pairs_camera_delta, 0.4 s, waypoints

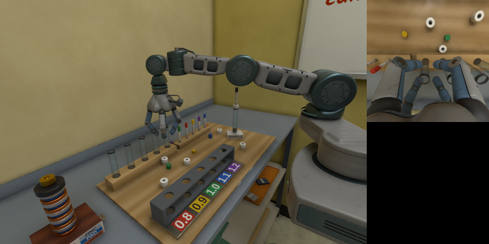R -78 39 753, 6 93 36, -99 8 -6, 42, tips 0 -30 158, 30 0 157, 0 30 157, -30 0 157. Base. Camera 424, -6 -93 -36

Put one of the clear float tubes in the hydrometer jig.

position x=+1 y=+15 z=+6 rotation rx=+0.0 ry=-0.1 rz=+0.1 grip=-15 thumb thumb_x=+0 thumb_y=+8 thumb_z=-3 index index_x=-11 index_y=+0 index_z=-4 middle middle_x=+0 middle_y=-11 middle_z=-4 ring ring_x=+11 ring_y=+0 ring_z=-4 | base forward=+0 left=+0 turn_left=+0.0
